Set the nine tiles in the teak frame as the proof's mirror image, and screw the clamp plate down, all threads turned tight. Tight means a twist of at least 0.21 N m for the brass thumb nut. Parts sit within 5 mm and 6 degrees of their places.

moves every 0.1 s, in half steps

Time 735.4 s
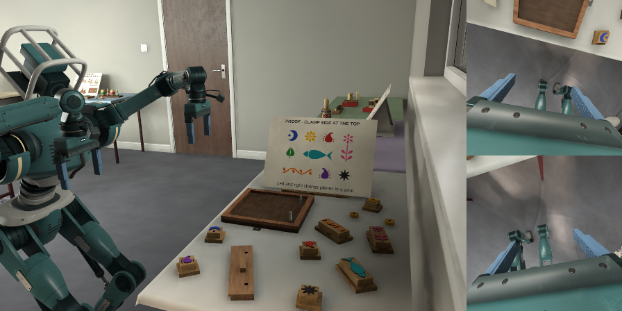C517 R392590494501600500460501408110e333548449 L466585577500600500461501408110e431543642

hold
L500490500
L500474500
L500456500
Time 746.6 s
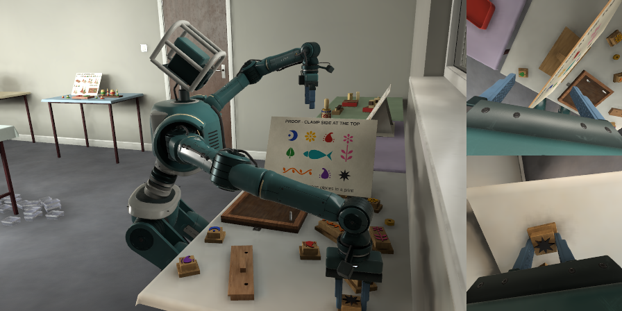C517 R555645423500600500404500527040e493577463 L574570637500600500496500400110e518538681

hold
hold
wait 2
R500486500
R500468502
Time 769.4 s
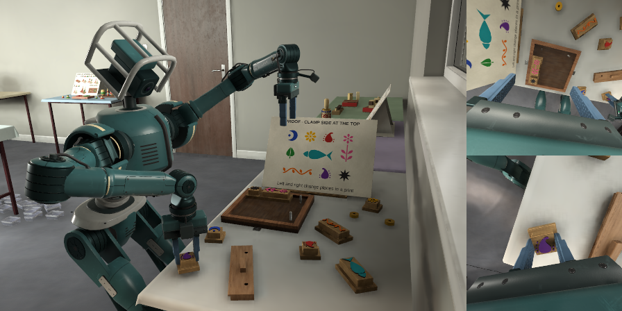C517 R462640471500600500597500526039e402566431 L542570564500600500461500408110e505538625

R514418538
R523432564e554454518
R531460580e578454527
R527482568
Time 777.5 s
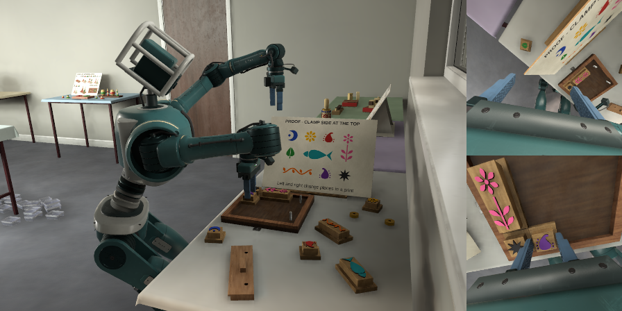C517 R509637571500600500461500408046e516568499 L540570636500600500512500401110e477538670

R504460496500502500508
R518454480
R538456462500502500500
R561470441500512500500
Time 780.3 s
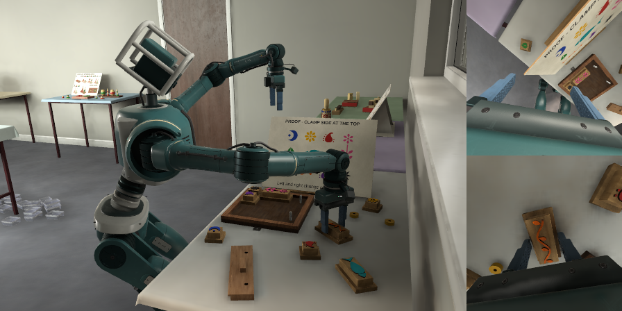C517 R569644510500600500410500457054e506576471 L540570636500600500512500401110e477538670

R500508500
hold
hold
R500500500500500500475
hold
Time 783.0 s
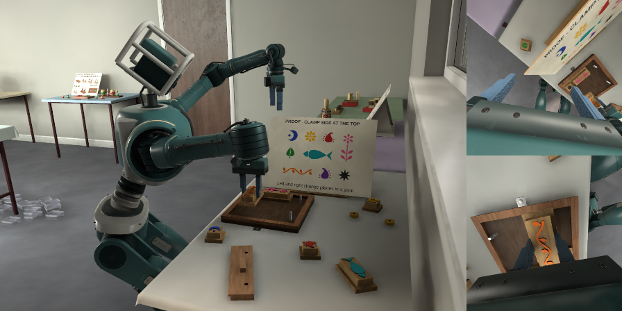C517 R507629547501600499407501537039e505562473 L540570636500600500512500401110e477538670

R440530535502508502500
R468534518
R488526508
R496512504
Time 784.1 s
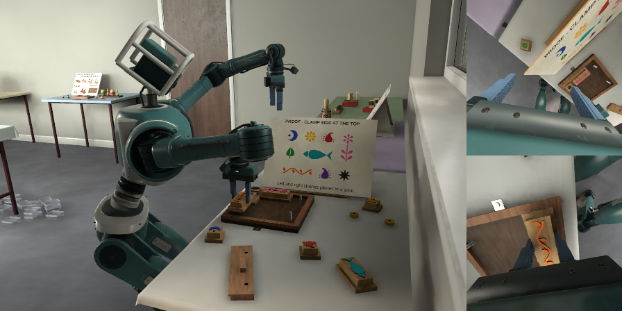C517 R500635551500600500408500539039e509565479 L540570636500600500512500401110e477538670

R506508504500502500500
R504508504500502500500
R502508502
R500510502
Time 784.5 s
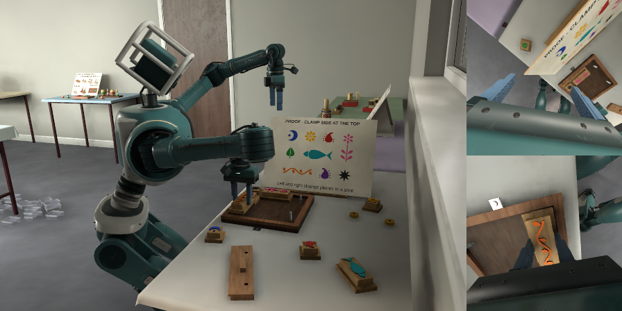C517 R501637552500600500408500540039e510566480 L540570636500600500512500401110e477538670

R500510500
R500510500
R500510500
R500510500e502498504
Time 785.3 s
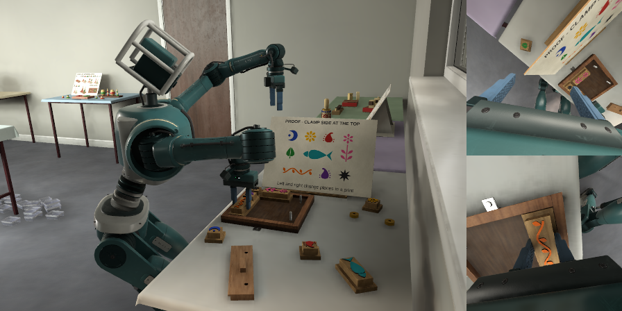C517 R501641552501600500408500540039e511567481 L540570636500600500512500401110e477538670

R500502500
hold
hold
R500502500498500500510
R500502500498500500507
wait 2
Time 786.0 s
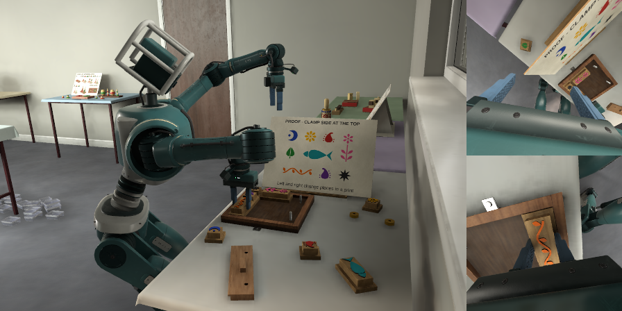C517 R501641552501600500408501540039e511567481 L540570636500600500512500401110e477538670

hold
hold
hold
R500500500500500500500
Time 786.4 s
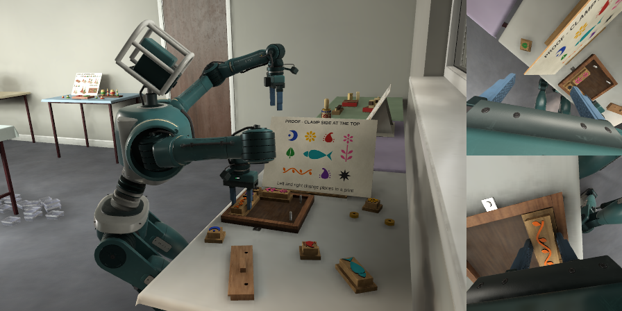C517 R501641552501600500408501540046e511567481 L540570636500600500512500401110e477538670

R500496500
R500486500
R500476500
R500466500
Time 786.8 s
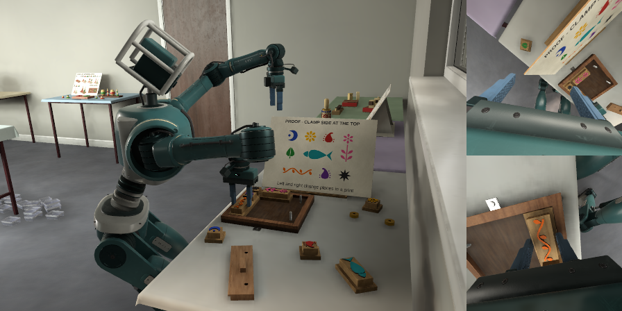C517 R501638552501600500408501540046e510566481 L540570636500600500512500401110e477538670

R506456494500500500508
R518450476
R532454454500498500500
R551470428498494502500
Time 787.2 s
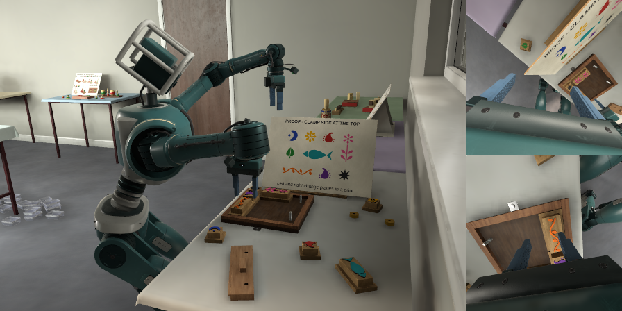C517 R506628545501600500408501539054e506562473 L540570636500600500512500401110e477538670

R563486411498490502500
R565496405500486502500
R565500405500482500500
R567500407500480500500e448512450
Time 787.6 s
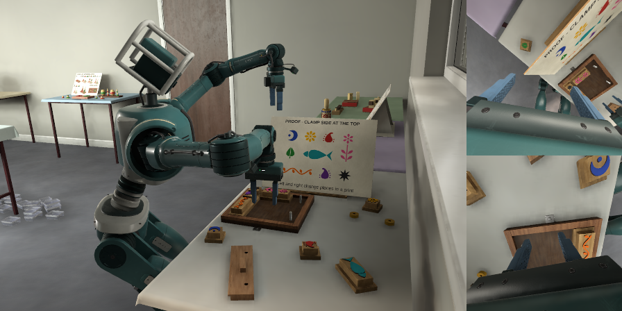C517 R520627524499600500404499528054e493566457 L540570636500600500512500401110e477538670

R567500407498478500500e456508462
R567500407498478498500e462514468
R567500405500478498500e466510474
R567500405500478500500
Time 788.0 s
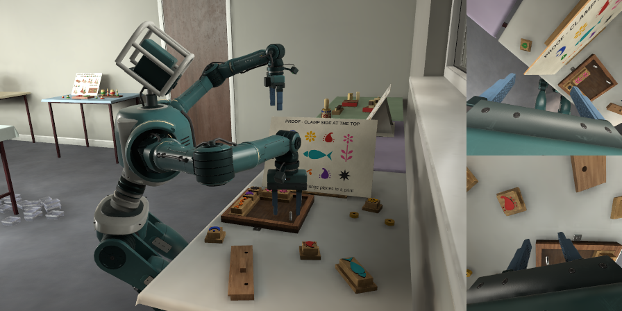C517 R534627503500600500401500512054e484568449 L540570636500600500512500401110e477538670

R567498407498478500500
R567500407498478500500
R567500405500478498500
R567500407500478498500
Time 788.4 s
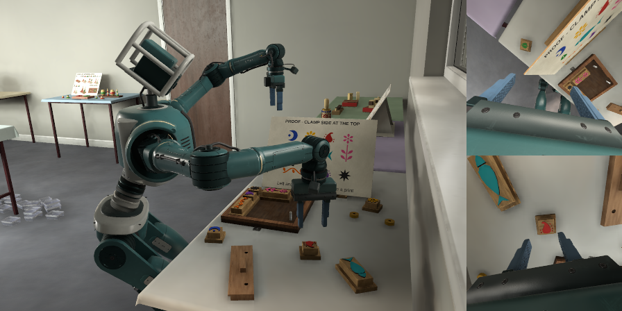C517 R548627482499600500400499496054e482570448 L540570636500600500512500401110e477538670

R567500407498480498500
R569500409498482500500
R567508411498484500500e534496526
R561520417498490498500
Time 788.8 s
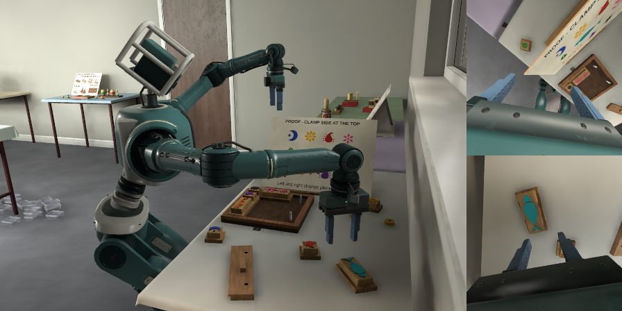C517 R562628461499600500401499484054e488570451 L540570636500600500512500401110e477538670

R549532432500494498500
R530540460
R516536486
R506522498498500498500
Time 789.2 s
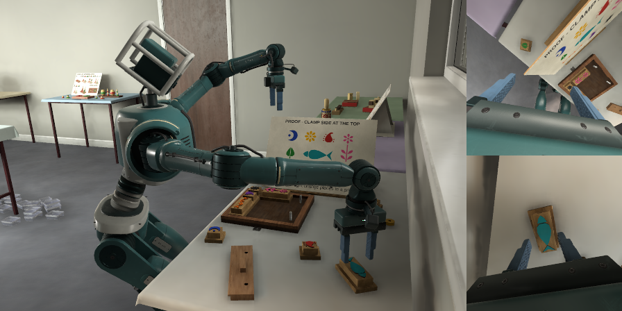C517 R568635453499600500402499482054e494573456 L540570636500600500512500401110e477538670

R502510502
hold
hold
hold
R498512500
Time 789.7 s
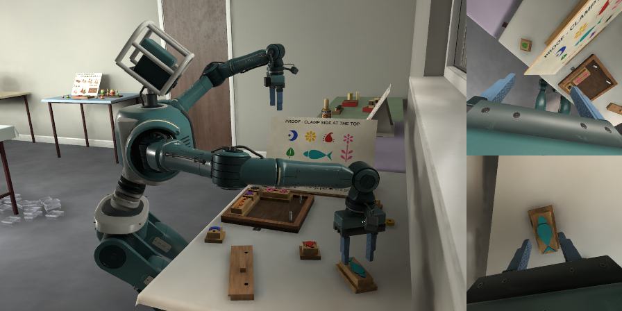C517 R568636453500600499402500482054e494574456 L540570636500600500512500401110e477538670

R496524498500502500500
R496532498
R498534500
R500528502
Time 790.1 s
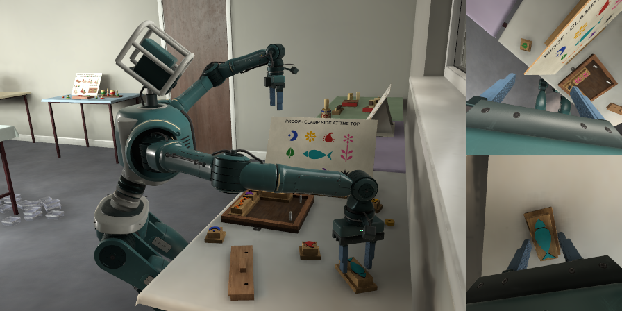C517 R567642453500600499401500483054e494576456 L540570636500600500512500401110e477538670

R500518502
R500508500
hold
hold
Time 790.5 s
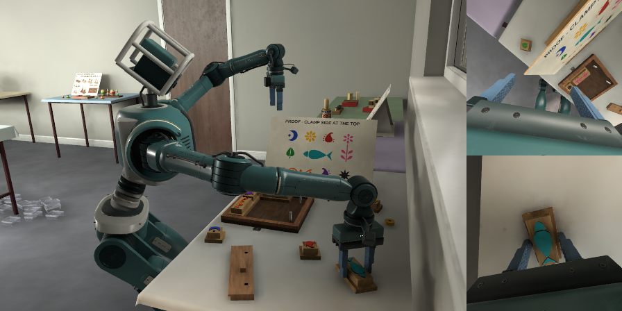C517 R567645453500600499401500483054e494577456 L540570636500600500512500401110e477538670

R500500500500500500475
hold
hold
hold
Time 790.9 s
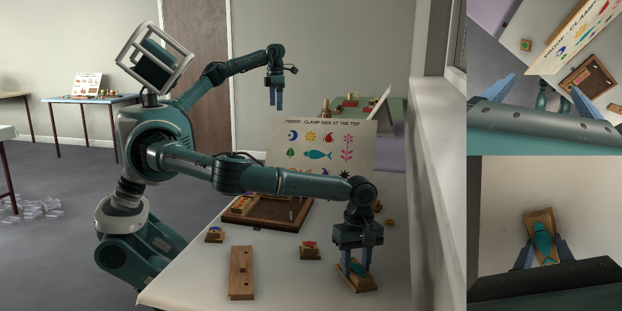C517 R567645453500600499401500483040e494577456 L540570636500600500512500401110e477538670

hold
hold
R500486500
R500468500
R498444506
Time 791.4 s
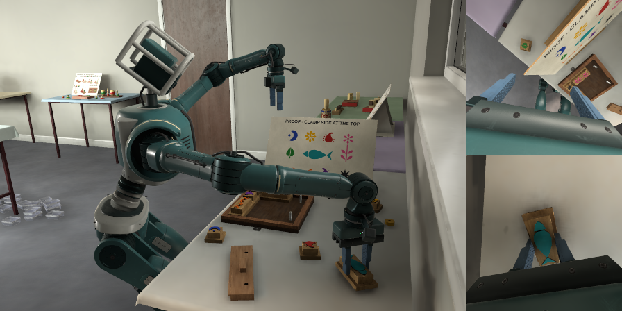C517 R567641453500600499401500483039e493576456 L540570636500600500512500401110e477538670

R492430518
R478434548500504500500
R461450578500508500500
R453472596502514500500e476484482
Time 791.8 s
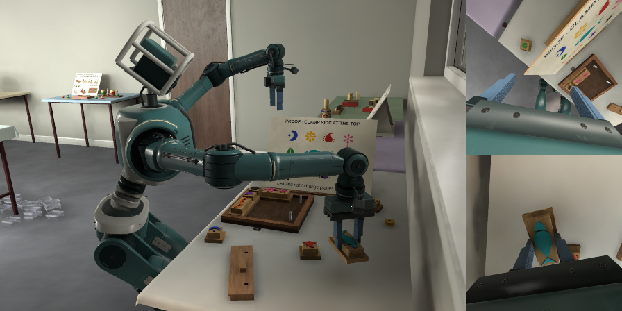C517 R563628463501600499401500486039e489571452 L540570636500600500512500401110e477538670

R449490604502518500500e482486488
R447498606502520502500
R447500608500520502500
R449502608500520502500
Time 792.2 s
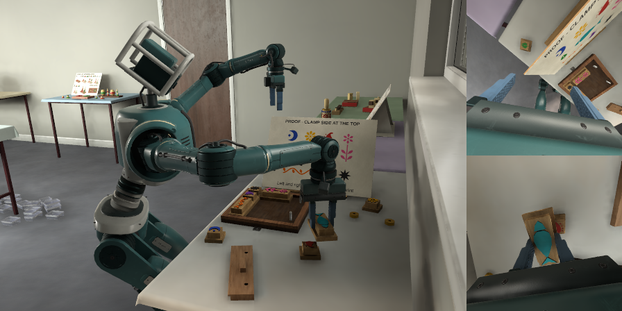C517 R552627486500600499400500500039e486569450 L540570636500600500512500401110e477538670

R449502608502520500500
R449500606502522500500
R449500606502522500500e528484526
R449500608500520502500
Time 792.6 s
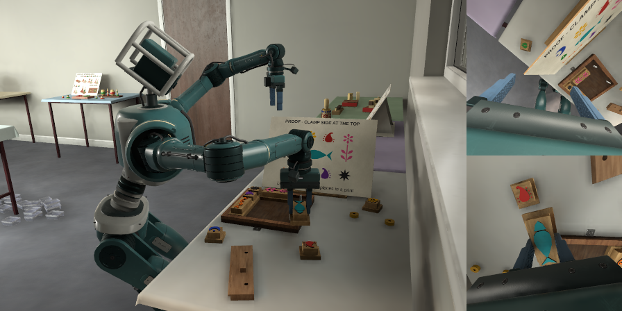C517 R541627509501600500401501516039e491567454 L540570636500600501512501401110e477538670

R449500606500520502500
R447502606502522500500
R449500606502520500500
R449500604500518500500
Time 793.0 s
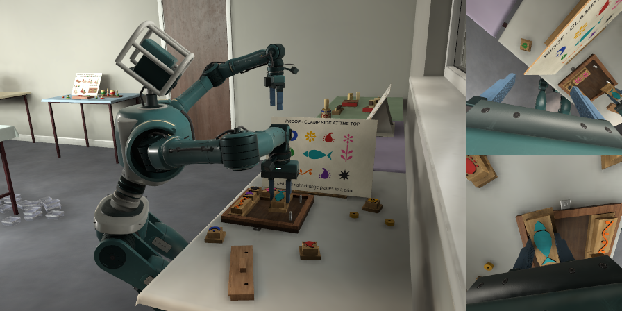C517 R530627533500600500405500531039e500564465 L540570636500600501512501401110e477538670

R449502604500516500500e545480572
R453512598502510500500
R457522588500506500500
R471530558
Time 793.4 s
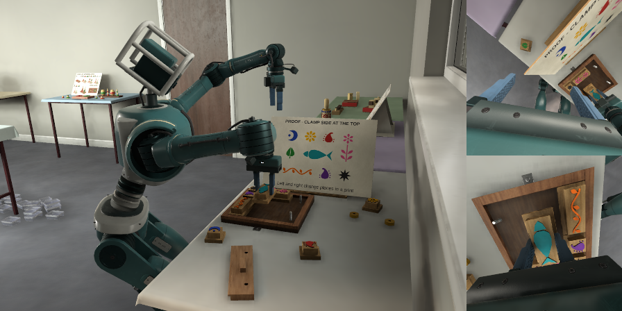C517 R520630554500600499408501539039e510562482 L540570636500600501512501401110e477538670

R486532530
R496524510
R500512502
hold
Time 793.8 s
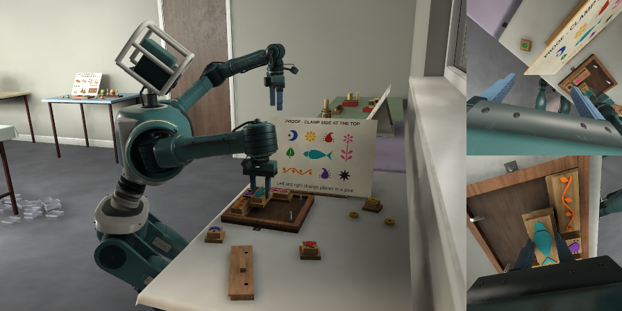C517 R518635558500600500408501539039e512565486 L540570636500600500512500401110e477538670

hold
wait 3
R504504502
R510510502500502500500
R508512502
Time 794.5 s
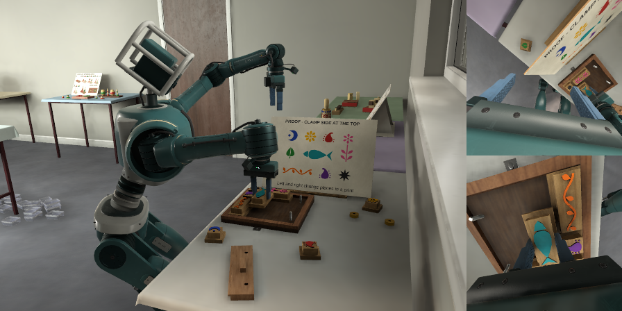C517 R519636559500600500408501540039e513565486 L540570636500600500512500401110e477538670

R502512502
R500516500
R500520500
R498516504
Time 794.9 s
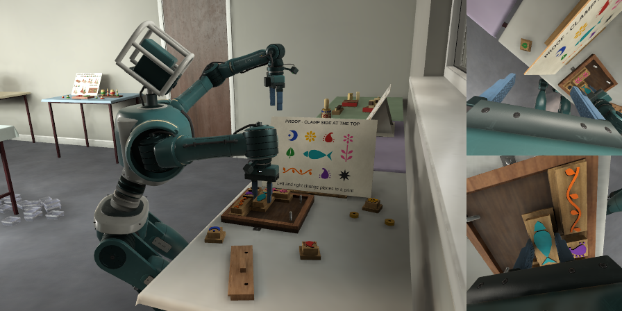C517 R519640559500600500408501540039e513567487 L540570636500600500512500401110e477538670

R496508506
R496504504
R498504502
hold
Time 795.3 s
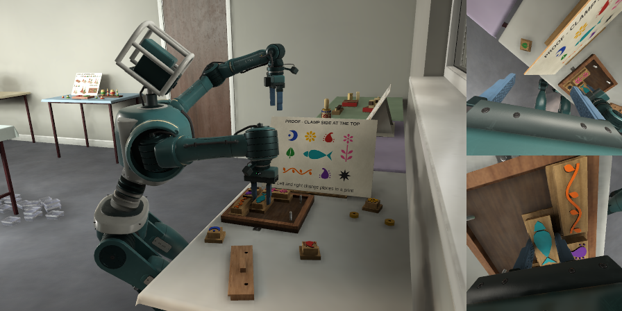C517 R519641560500600500408501540039e514568488 L540570636500600500512500401110e477538670

hold
R500502500500500500510
R500502500500500500507
hold
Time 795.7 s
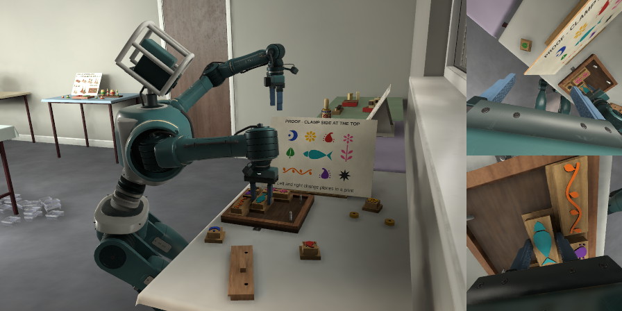C517 R519641560500600500408500540046e514568488 L540570636500600500512500401110e477538670

hold
R500498500
R500488500
R500478500
R500468500
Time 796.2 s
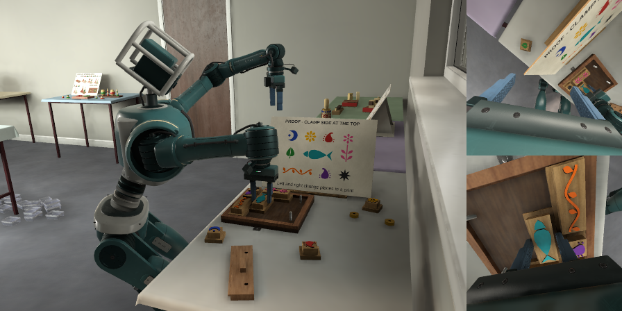C517 R519639560500600500408501540046e513567488 L540570636500600500512500401110e477538670

R502460496500500500508
R508452478
R516454454e476474454
R529466424500494500500
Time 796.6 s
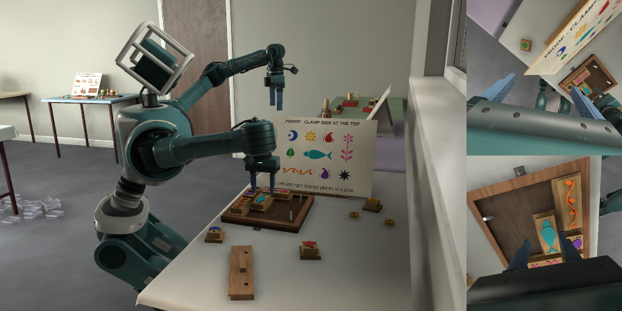C517 R520629555501600500408501540054e510562482 L540570636500600500512500401110e477538670

R537484402500490502500
R539494392500488502500
R539498392500484500500
R539500392500484500500
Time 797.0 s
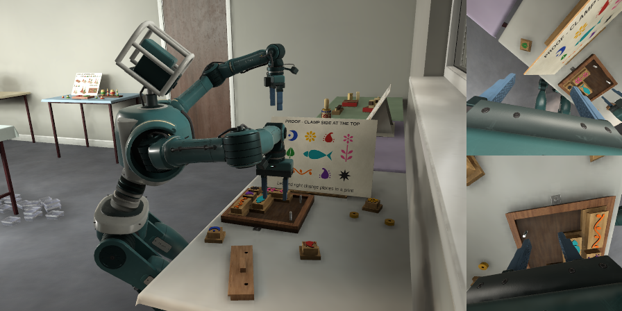C517 R528627532500600501405500531054e499565464 L540570636500600500512500401110e477538670

R541502392500484500500e449510444
R541502392498484500500
R539500392498484498500
R539502392500484500500
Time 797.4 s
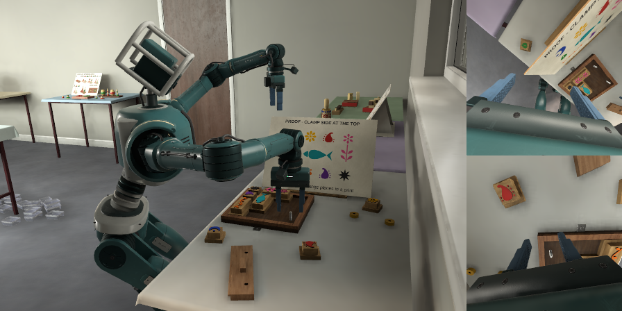C517 R537627508500600500402500519054e488568452 L540570636500600500512500401110e477538670

R539504392500484500500
R537516400498488500500
R533530414
R520538446
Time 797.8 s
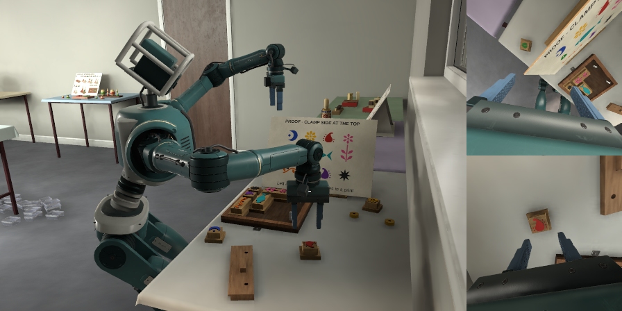C517 R545631486500600500401500511054e482571447 L540570636500600500512500401110e477538670

R510538474500498498500e494504496
R504526492
R502510500
R500504502
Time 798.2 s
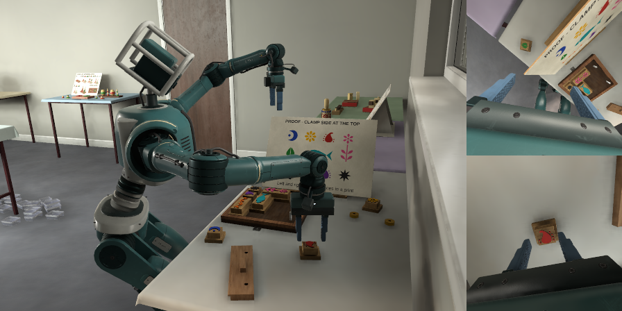C517 R546636483500600500401500510054e481572447 L540570636500600500512500401110e477538670

hold
hold
hold
R496510500500502500500
R492520502
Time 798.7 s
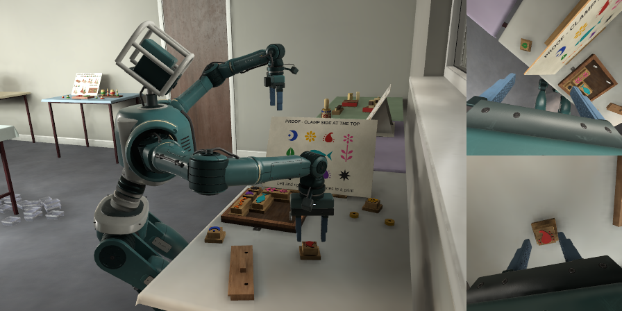C517 R546637483501600500401501511054e481572446 L540570636500600500512500401110e477538670

R494528500
R498528500
R500524500
R500516500
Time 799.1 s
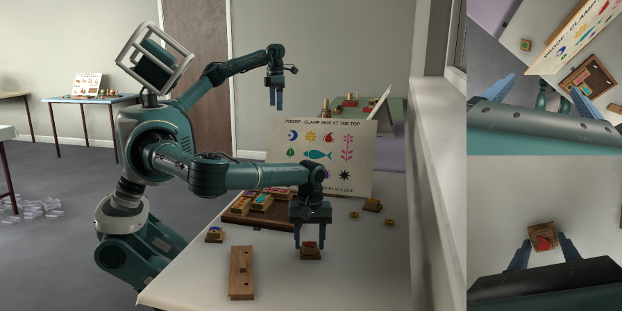C517 R545643483500600500401500511054e481574446 L540570636500600500512500401110e477538670

R500508500
hold
hold
R500500500500500500475
hold
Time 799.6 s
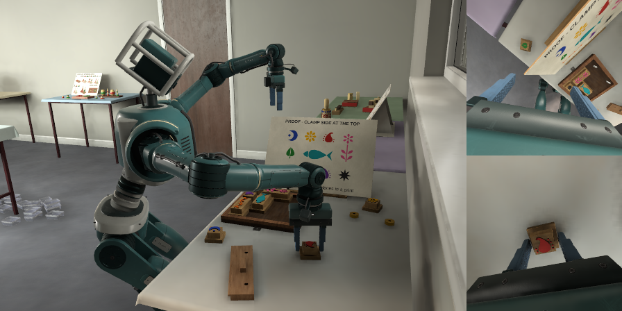C517 R545644483501600500401500511054e481574447 L540570636500600500512500401110e477538670

hold
hold
hold
hold
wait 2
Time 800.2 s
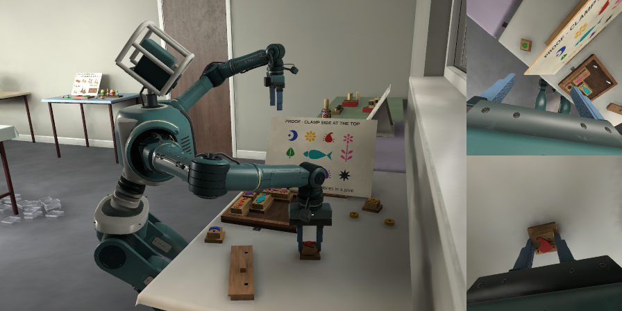C517 R545644483501600500401501511039e481574447 L540570636500600500512500401110e477538670

R500486500
R500470502
R500448508
R498432520500494500500
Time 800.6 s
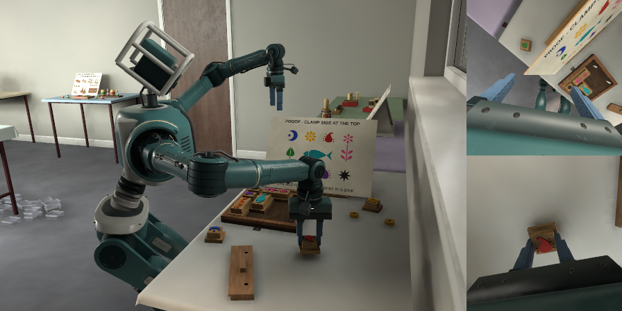C517 R545638484501600500401501511039e481573446 L540570636500600500512500401110e477538670

R492436552500478502500
R487452588498462502500e536476526
R483474606498448502500e546474536
R481490612500438502500
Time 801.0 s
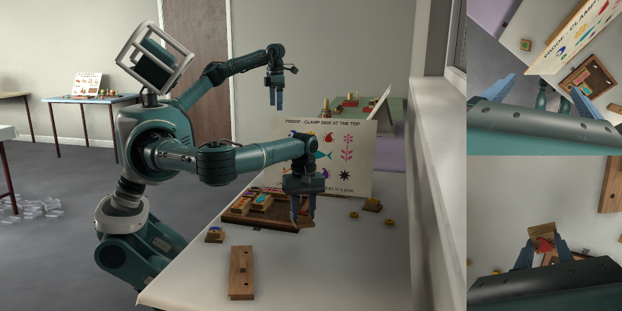C517 R542627501500600499401500484039e487568451 L540570636500600500512500401110e477538670

R483500614502434500500
R483502616502432500500
R481500616502432500500
R481500614502434502500e553488568
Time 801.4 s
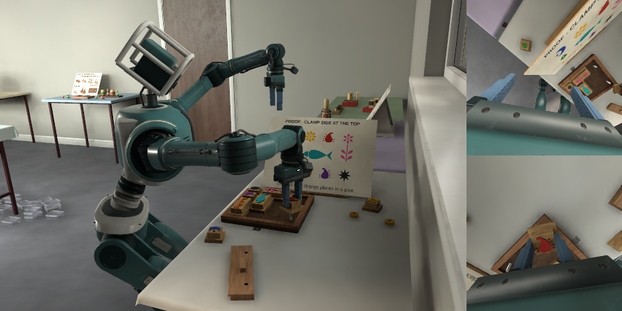C517 R539627526500600499422499438039e500566463 L540570636500600500512500401110e477538670

R483500614502434500500
R483502612500440500500
R483512606500456500500
R483524596502474500500
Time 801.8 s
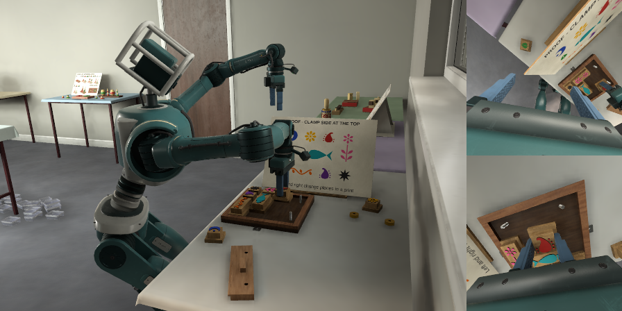C517 R535628550500600499456499410039e511565481 L540570636500600501512500401110e477538670

R489532564502488500500
R496534532
R498524510
R500510502
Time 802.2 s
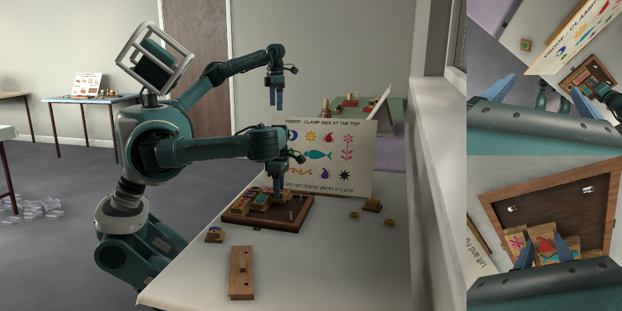C517 R534635560499600500461499408039e514569489 L540570636500600501512500401110e477538670

hold
R500500498
hold
hold
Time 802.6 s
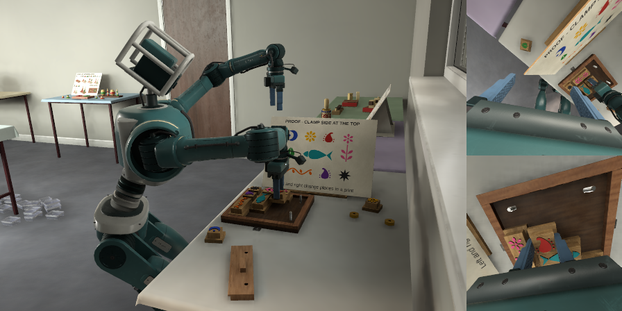C517 R534635560500600500460500408039e514569489 L540570636500600500512500401110e477538670

hold
R504508500
R506516500
R504520500
R500520500e502504504
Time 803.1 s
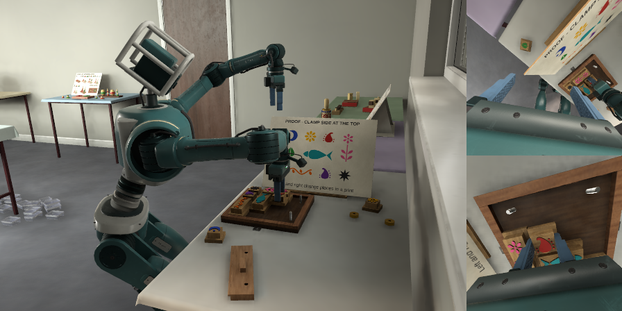C517 R534638560499600500460499408039e514570489 L540570636500600500512500401110e477538670

R498516502e502502506
R498510506e502502506
R500506504
R500502502
